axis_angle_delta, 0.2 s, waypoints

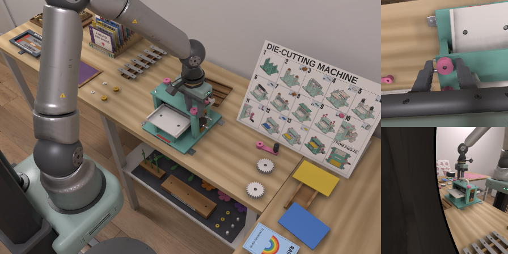R 460 -91 143, 0 0 -100, 2 100 0, 36. Camera -168 -634 981, 50 45 -74, 63 -78 -5

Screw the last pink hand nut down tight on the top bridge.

position: -0.1 0.0 0.6; rotation: -0.94 0.05 0.34 0.1
